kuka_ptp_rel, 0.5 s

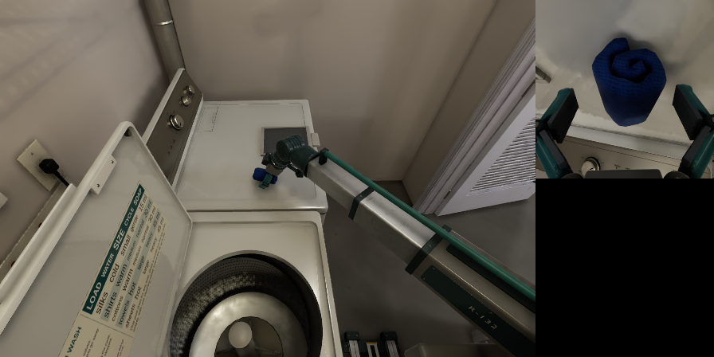R joints -38 89 147 147 7 -59 -42, 720 548 945, 33 38 -87, -94 26 -24, 96. Torso joints 670. Base. Camera 33 517 1669, 68 2 -74, 0 -100 -2

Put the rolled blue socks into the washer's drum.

PTP_REL {A1 0.01, A2 -0.14, A3 0.2, A4 0.2, A5 0.03, A6 0.14, A7 -0.07}
GRIP(56.0)
